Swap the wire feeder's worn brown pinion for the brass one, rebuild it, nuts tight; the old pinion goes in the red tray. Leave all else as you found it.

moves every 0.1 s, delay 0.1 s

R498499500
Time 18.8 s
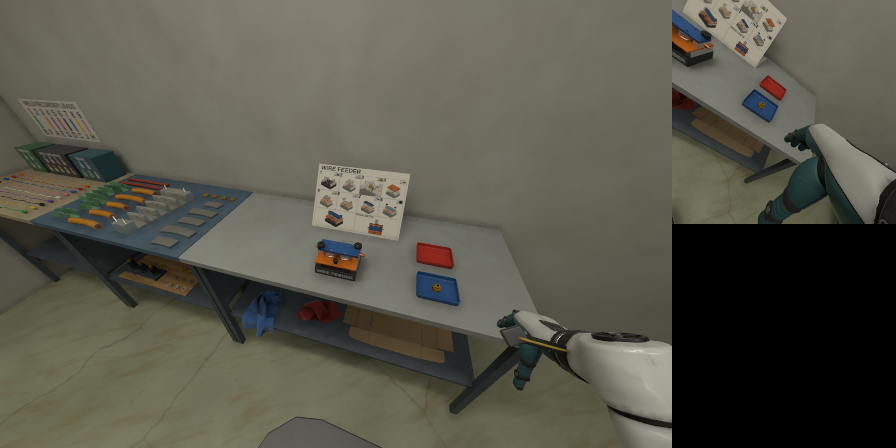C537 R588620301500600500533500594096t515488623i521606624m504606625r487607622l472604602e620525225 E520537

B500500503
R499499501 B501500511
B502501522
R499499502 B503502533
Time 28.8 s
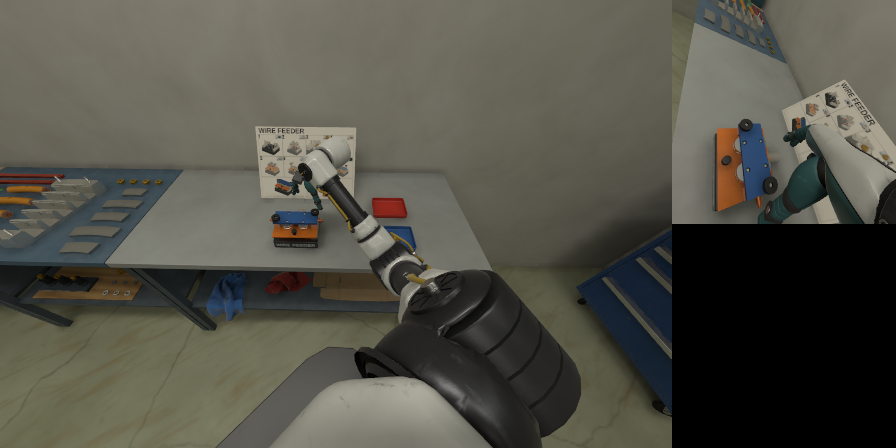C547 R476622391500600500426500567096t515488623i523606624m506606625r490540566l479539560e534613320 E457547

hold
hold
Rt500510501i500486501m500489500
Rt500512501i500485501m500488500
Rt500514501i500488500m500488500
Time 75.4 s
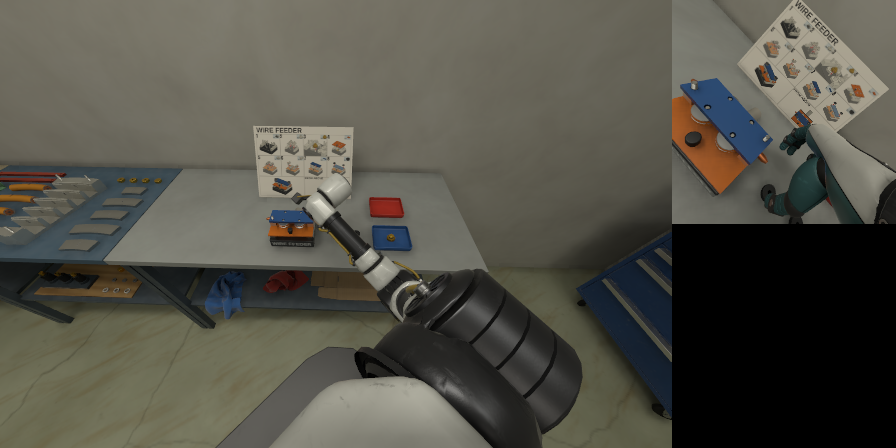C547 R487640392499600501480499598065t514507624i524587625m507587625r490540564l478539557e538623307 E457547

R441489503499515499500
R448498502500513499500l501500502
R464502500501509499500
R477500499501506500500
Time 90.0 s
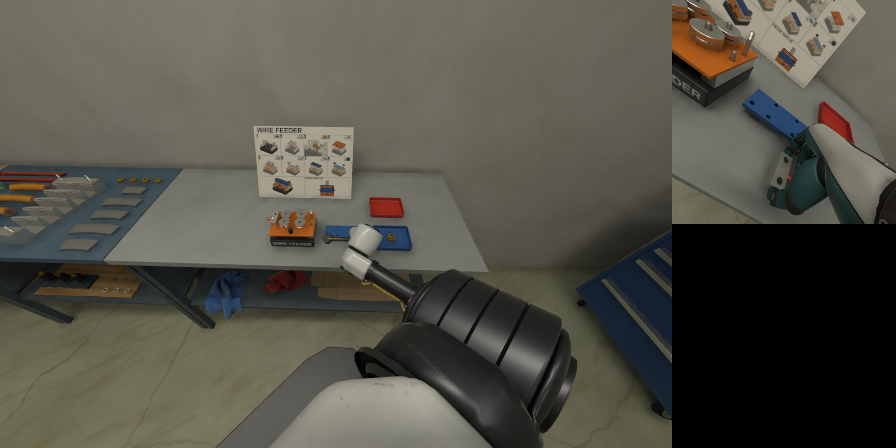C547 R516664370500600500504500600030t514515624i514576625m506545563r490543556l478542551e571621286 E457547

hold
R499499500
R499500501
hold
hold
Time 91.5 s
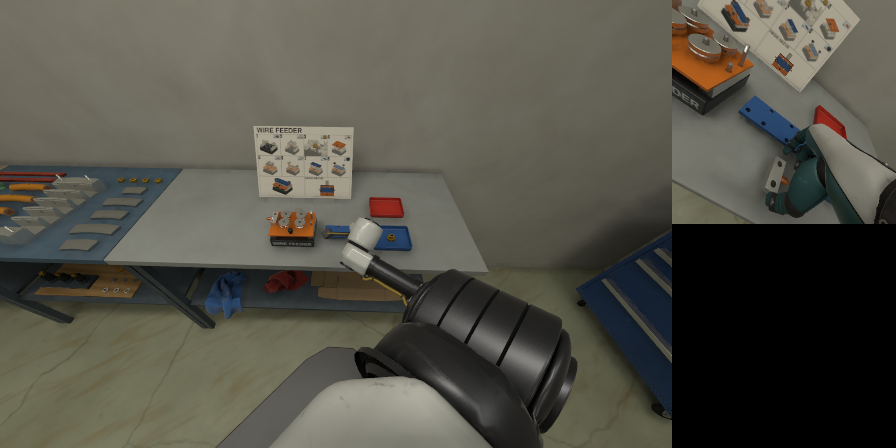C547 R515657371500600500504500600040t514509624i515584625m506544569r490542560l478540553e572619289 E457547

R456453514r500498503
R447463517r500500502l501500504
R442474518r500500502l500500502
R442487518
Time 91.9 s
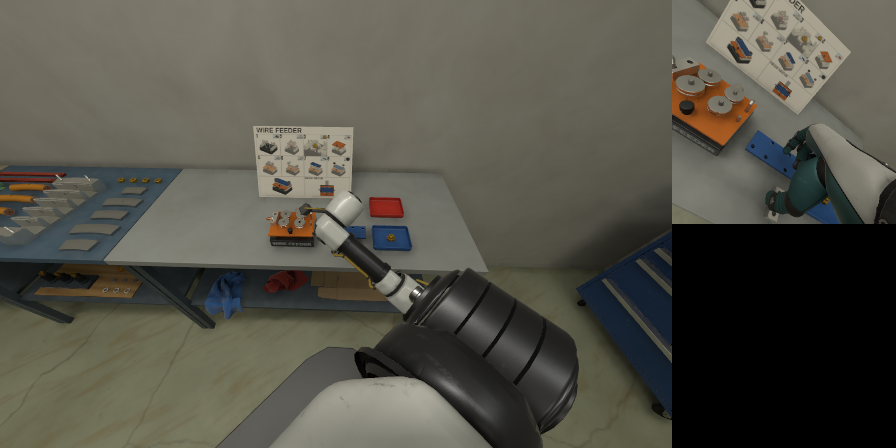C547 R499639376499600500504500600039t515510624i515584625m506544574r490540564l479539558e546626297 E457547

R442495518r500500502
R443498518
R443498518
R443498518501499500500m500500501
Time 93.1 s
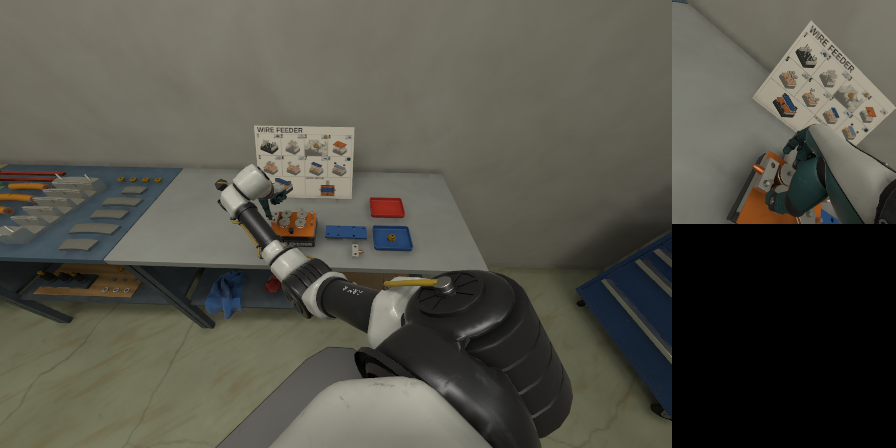C547 R444636394500600500503500600039t515510624i515584625m506544575r490540566l479539560e487609306 E457547

hold
hold
hold
R501498498
hold
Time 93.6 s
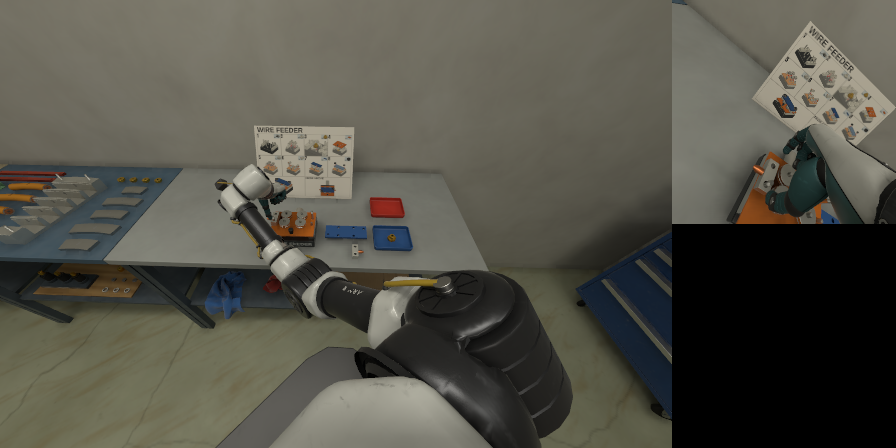C547 R444636395500600500503500600039t515510624i515584625m506544575r490540566l479539560e487609306 E457547

R501498498
hold
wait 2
R500504498
R500511498
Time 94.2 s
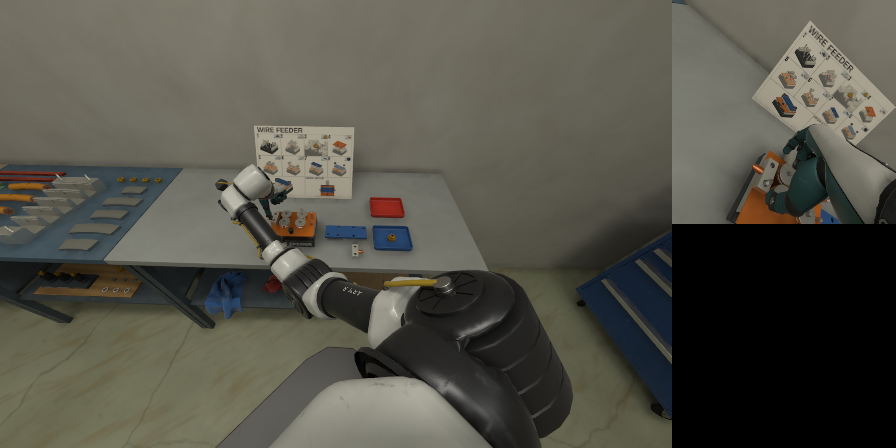C547 R444636394500600500503500600039t515510624i515584625m506544575r490540566l479539560e487610306 E457547

R500519498
R499521499
R500518499
R500511499
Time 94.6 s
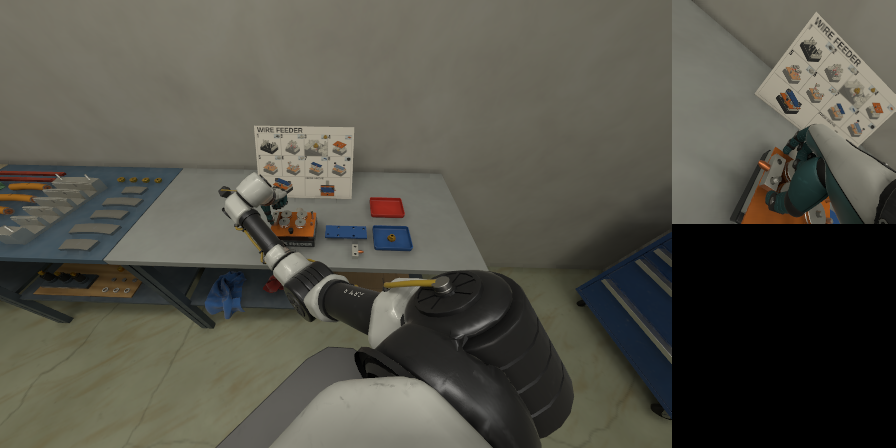C547 R444644394500600500503500600039t515510624i515584625m506544575r490540566l479539560e488611305 E457547

R500504498
hold
R500498498
R500498499
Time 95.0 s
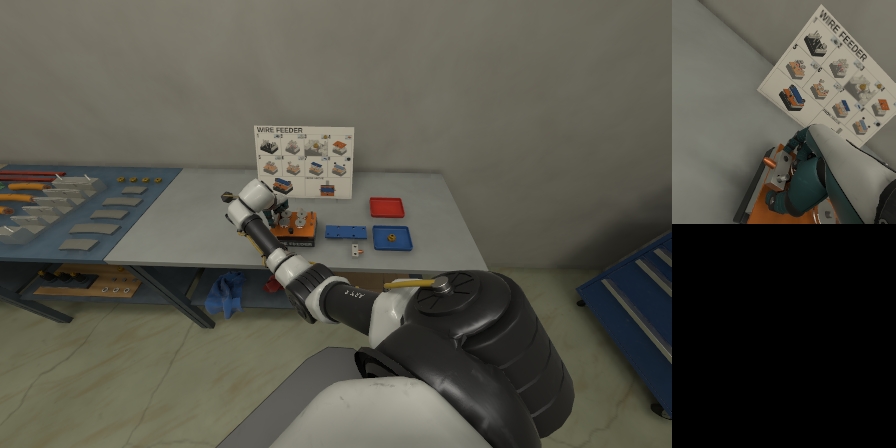C547 R444647394500600500503500600039t515510624i515584625m506544575r490540566l479539560e488612304 E457547

hold
Rt500510500i500494500
hold
Rt500504500i500495500
Ri500496500
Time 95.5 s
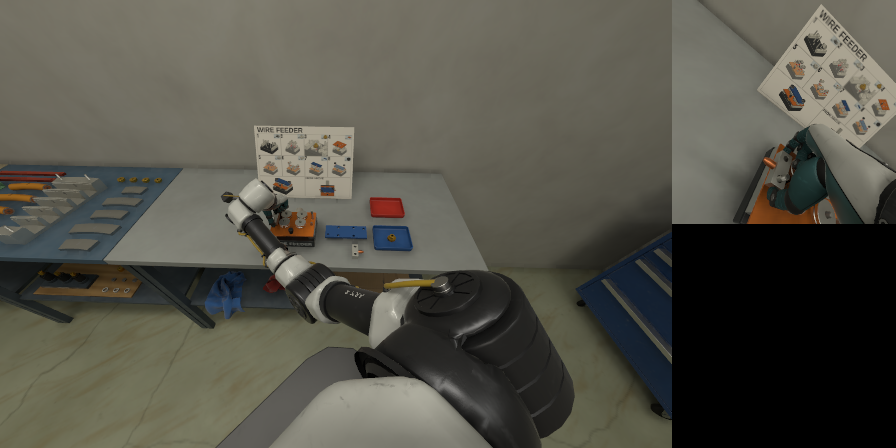C547 R444647394500600500503500600031t515516624i515580625m506544575r490540566l479539560e489612304 E457547

Rt501509499i501488499m500500497r500501498l500500498
Rt502518497i502482497r500500497l501500497
R500493498t502520496i502481497m500500497r500500497
R500486498t501522496i502480496m500500497r500500497l501501497
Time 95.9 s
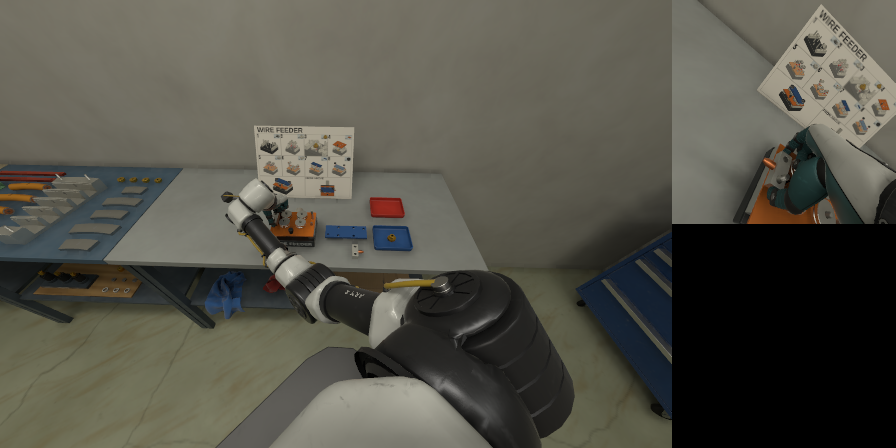C547 R444647394500600500503500600030t515516624i515578625m506544572r490540564l479539558e489612304 E457547

R500476499m500500497r500500497
R500467499m500500497r500500497l500500498
R500468499m500500497r500500497l500500498
R500478498
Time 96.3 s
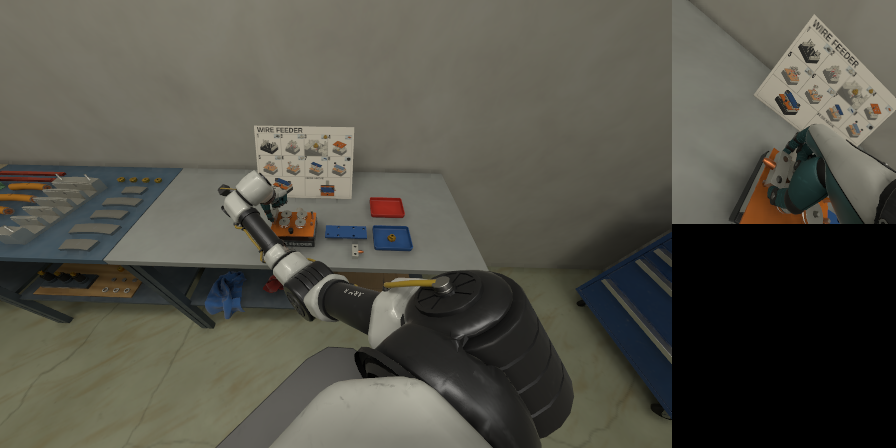C547 R444639394500600500503500600029t515517624i515578625m506544569r490540561l479540555e487610305 E457547

R507488495t502521496m500500497r500501497l500501498
R519495491
R534498486m500500497l500501498
R548498481m500501498r499501499
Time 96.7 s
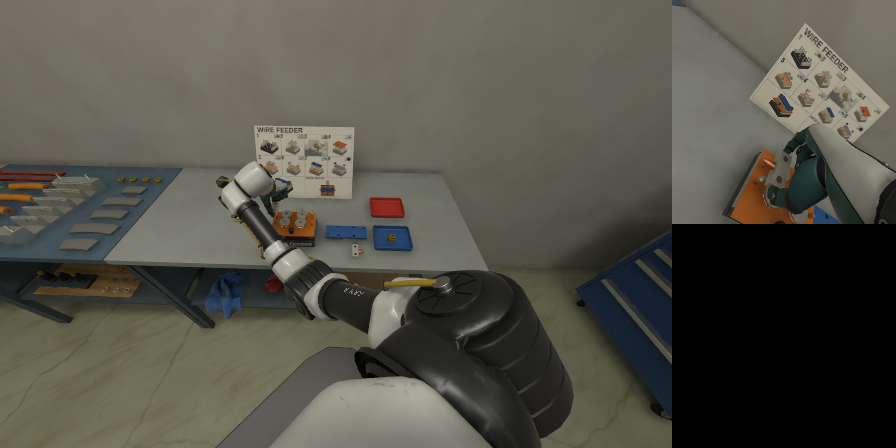C547 R448633393500600500503500600029t515517624i515578625m506544565r490541558l479540552e489612305 E457547

R557500478
R560504476
R562515475r500502499l500501500
R561530476499501500500
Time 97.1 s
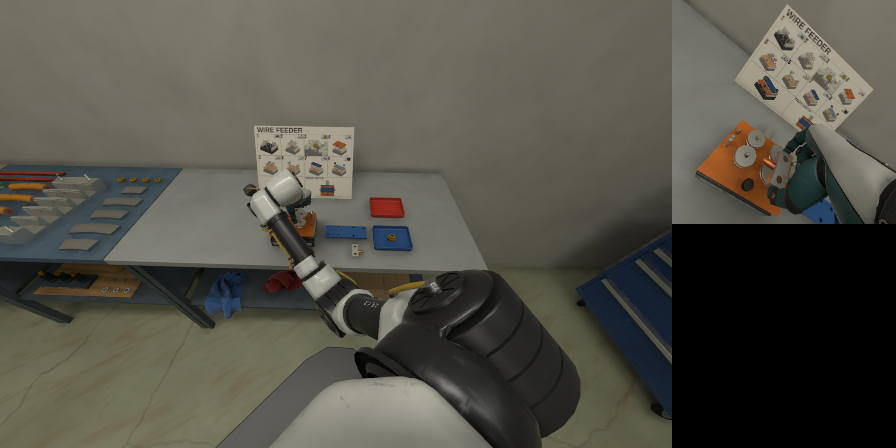C547 R469634385500600501503499600030t515517624i515578625m506545563r490541557l478541551e506623300 E457547

R561542476
R560547476
R552544479
R540538483
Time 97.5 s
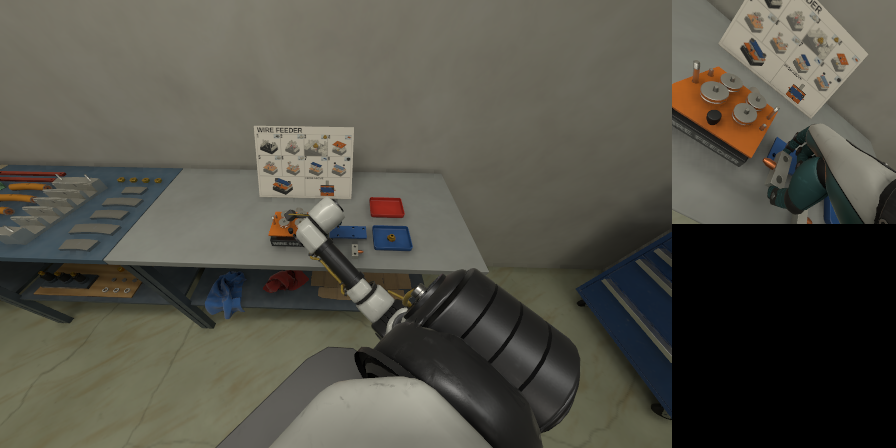C547 R495650375500600500504500600030t515517624i515578625m506545563r490543556l478542551e539630290 E457547

R526527488
R512517494
R504509498
hold
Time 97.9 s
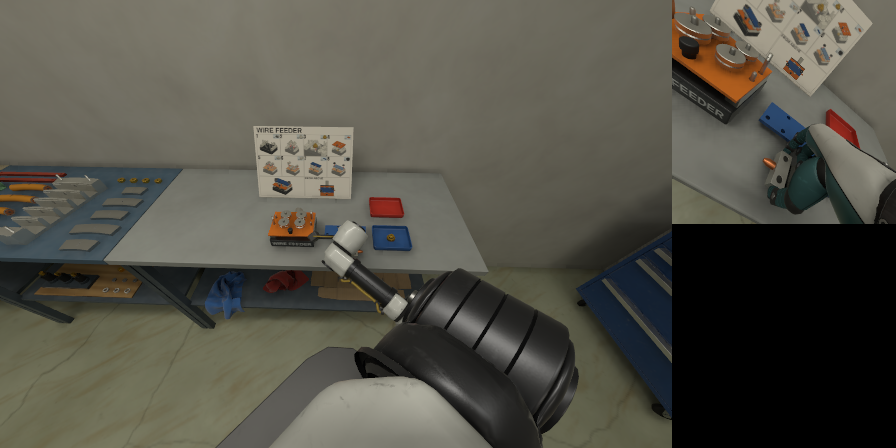C547 R507663370499600500504500600030t515517624i515578625m506545563r490543556l478542551e556628284 E457547

hold
R499499499
hold
Rt501516498i501484498
R499498500t500505500i500495500
R499497500t500499500i500501500
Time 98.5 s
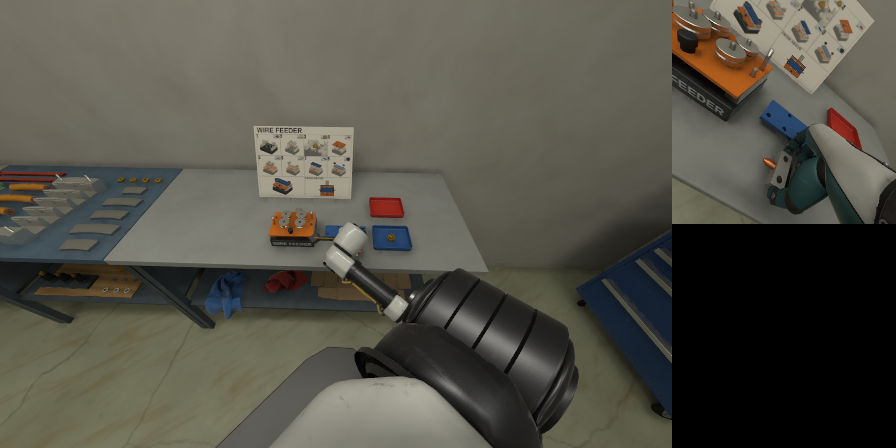C547 R507664370500600500504500600030t515516624i515578625m506545563r490543556l478542551e557628284 E457547

R499497500t500497500i500503500
R499495499t500495500i500505500
R499489499t500495500i500505500m500499505r500498503l501498503
R498481500500499500500i500502500m500498507r500497504l500499503
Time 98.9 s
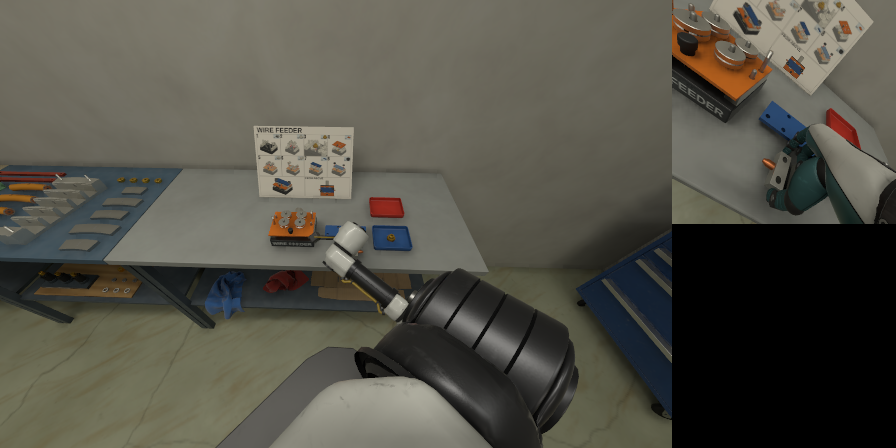C547 R507663370500600500504500600037t515512625i515582625m506545563r490543556l478542551e557628284 E457547

R491467504500494500500t500499500m500498507r500500505l500498505
R481455508500487500500m500500506r500499503l500499503
R466449515500477499500r500500502
R454453520500469499500r500500502l501500502
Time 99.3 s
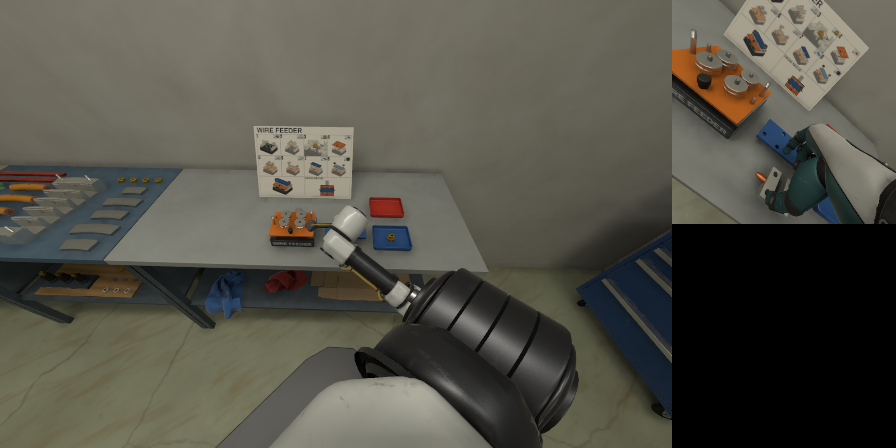C547 R502649373500600500491500600038t515510625i515584625m506543572r490541562l478540556e558626291 E457547

R446465524500463500500m500500501r500500502
R443478525500461500500r500500502
R446490524500463501500r500500502l500500502
R453496521500468501500r500500502
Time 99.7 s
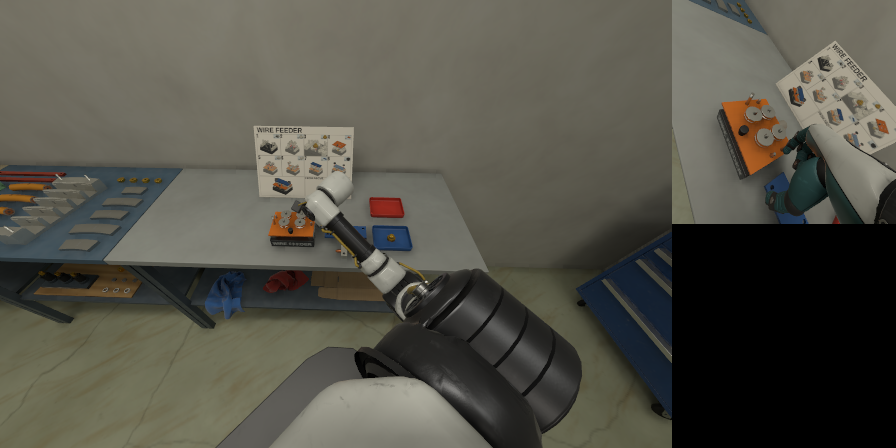C547 R481636382501600500442501581038t515510625i515584625m506543574r490541564l479540558e542623306 E457547

R466499515501476501500
R479499508501485501500r500499501
R491499503
R498499500500498500500
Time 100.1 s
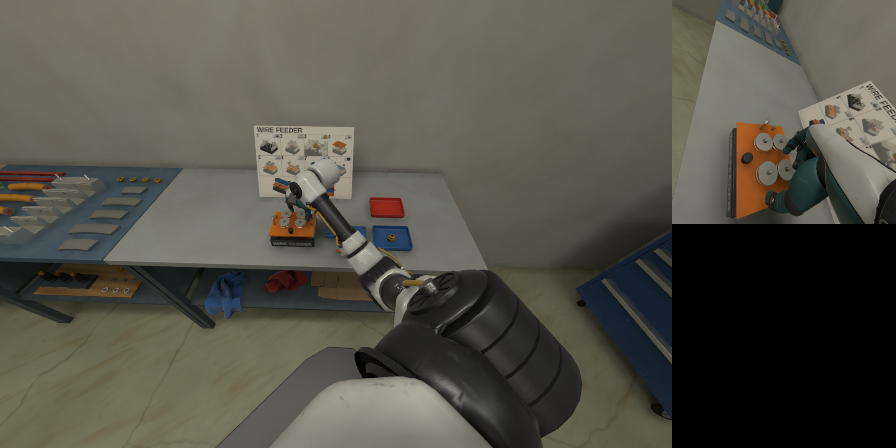C547 R468636388500600500420500560038t515510625i515584625m506543574r490540566l478540559e528619313 E457547

R500499498
hold
hold
hold
R500503499t500504500i500495500
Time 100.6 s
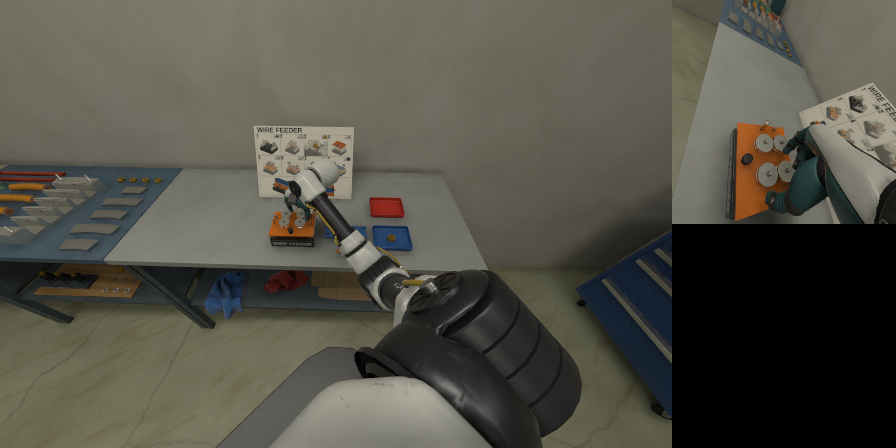C547 R468636388500600500420500559038t515510625i515584625m506543574r490540566l478540559e527618314 E457547

R500508499
R500512498t500504500i500495500
R500513498t500503500i500496500
R500514499t500503500
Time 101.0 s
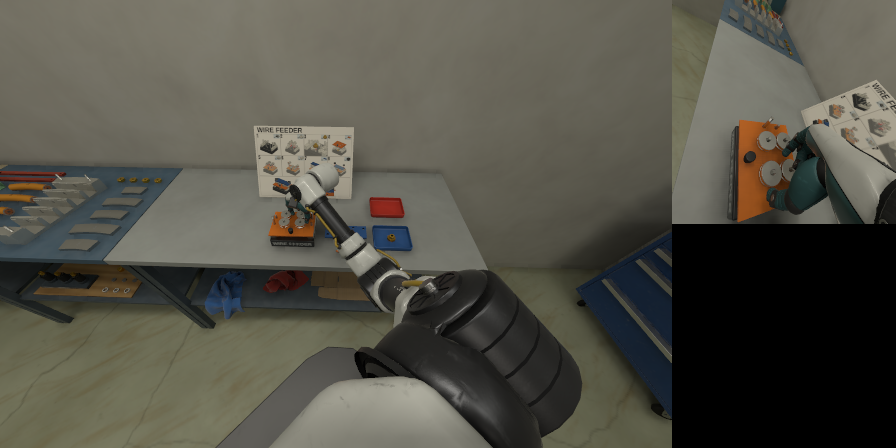C547 R468640388500600500420500559032t515514625i515578625m506543574r490540566l478540559e527619313 E457547

R500514499t500499500i500499500
R500511499t501505499i501493499r500500499
R500508498t500502500i500499500r500501500
R500504498t501506499i501495499r500500499
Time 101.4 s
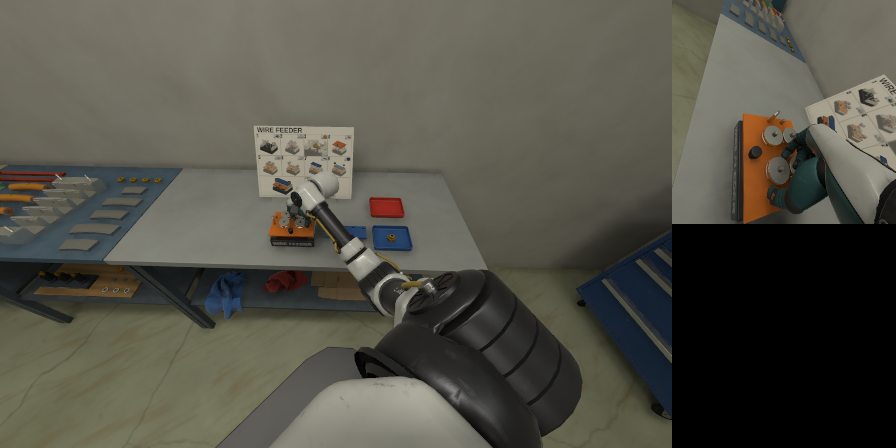C547 R468646389500600500420500559026t515517624i515573625m506543574r490540566l478540559e528621311 E457547

Rt500500501i500503500r500500501
Rt500499500
hold
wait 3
R499498499
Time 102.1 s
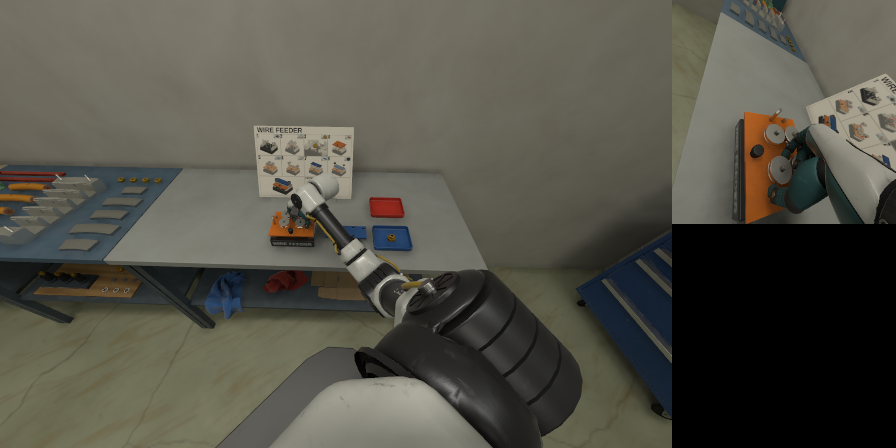C547 R468647388500600500420500560027t515518624i515576625m506543574r490540566l478540559e528621310 E457547

hold
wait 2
Rt500505500i500496500
hold
Rt500505500i500496500
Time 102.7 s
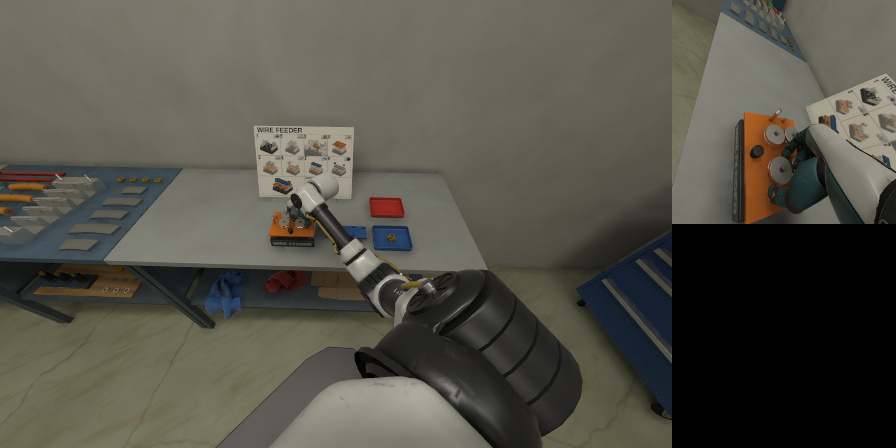C547 R468647388500600500420500560026t515519624i515575625m506543574r490540566l478540559e527621310 E457547

Rt500499500i500496500
Rt500503500i500497500r500500499
Rt501509498i501492498m500500498r500500497l501500498
Rt501515497i501488497m500500497
Rt501515497m500500497r500500497l501500497
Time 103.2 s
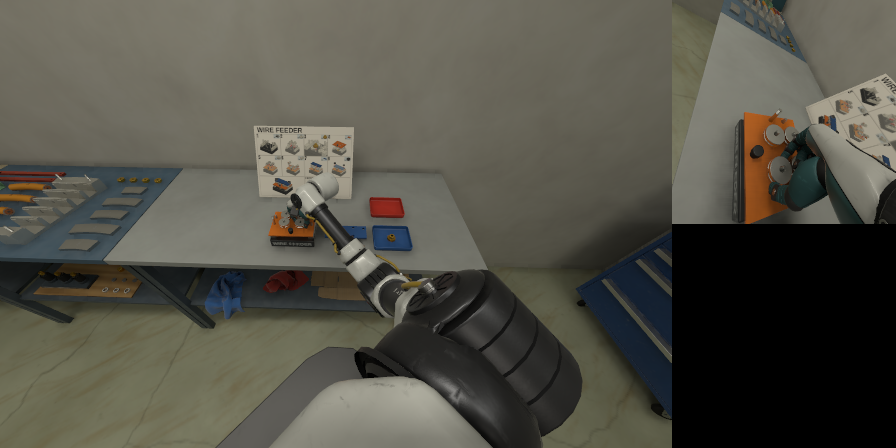C547 R468647388500600500420500560020t515522624i515571625m507543573r490540565l479540558e527621310 E457547

R500494499t501515497i501487497m500500497r500500497
R500487499m500500497r500500497l500500498
R500479499t501514497m500500497r500500497l500500498
R500473498m500500497r500500497l500500498
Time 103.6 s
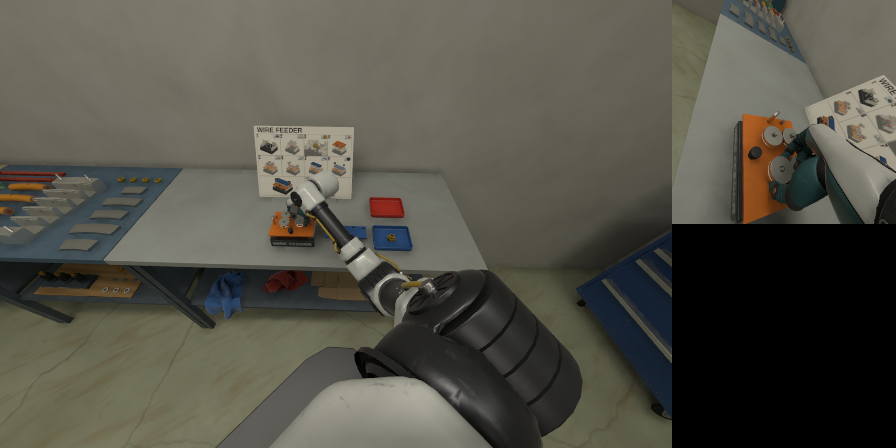C547 R468644388500600500420500560020t515523624i515571625m507543569r490540561l479540556e527621311 E457547

R503475495500501500500
R508484490500504500500m500500497r500501497l500501498
R518496481500508500500
R529503471500512500500
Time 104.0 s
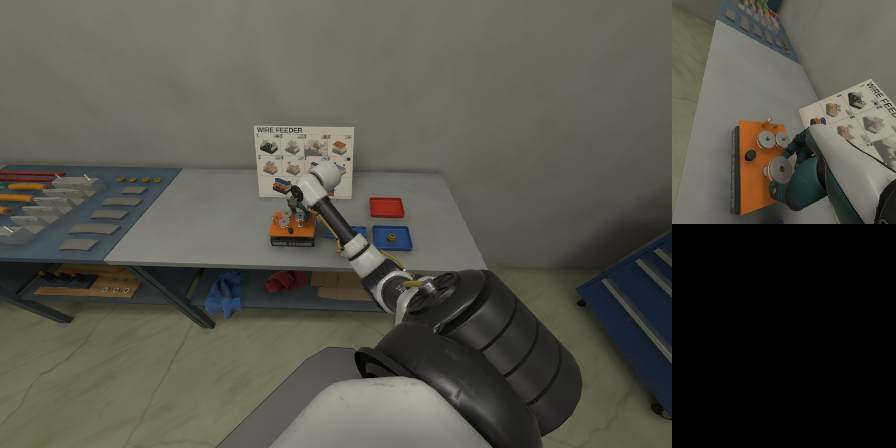C547 R470637386500600500422500563020t515523624i515571625m507544565r490540558l479540553e530620312 E457547

R537514464500515500500m500501498r499501499l500501498
R539528461500516500500
R534539465500514500500
R527543472500512500500r500502499
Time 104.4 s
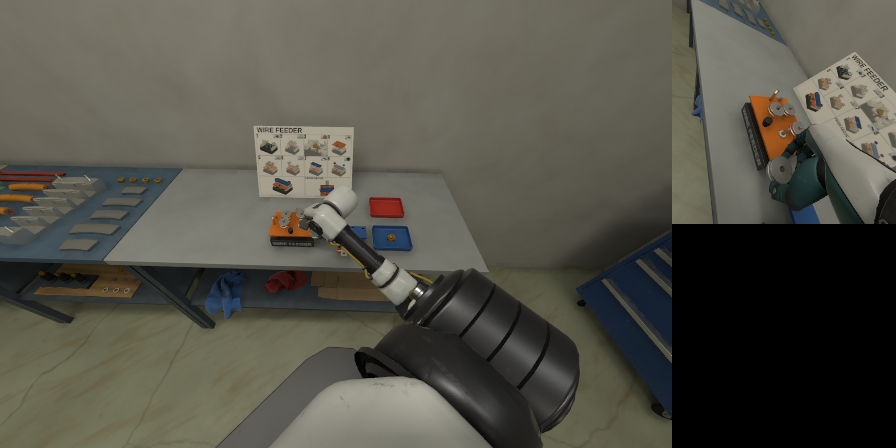C547 R485646372500600500437500578020t515523624i515571625m507544563r490541556l478541551e548624300 E457547

R516539482500508500500
R507533491
R501524497
R500515499
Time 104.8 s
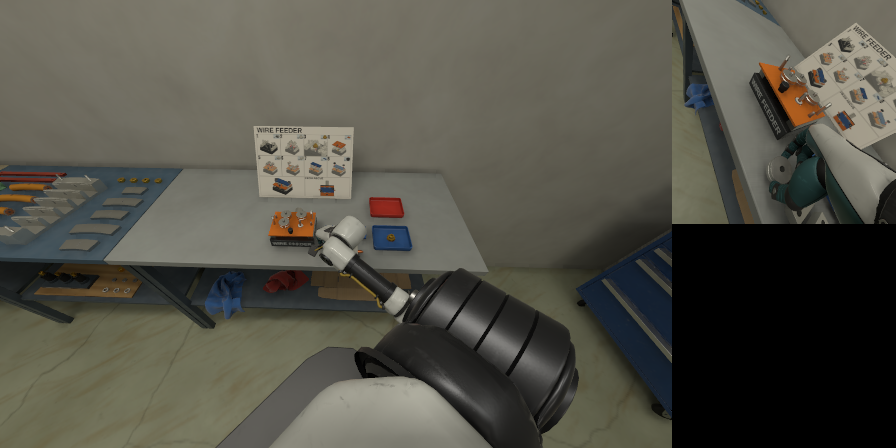C547 R491661366500600500445500583020t515523624i515571625m507544563r490543556l478542551e556627287 E457547

R500507499
hold
R499499500
hold
hold
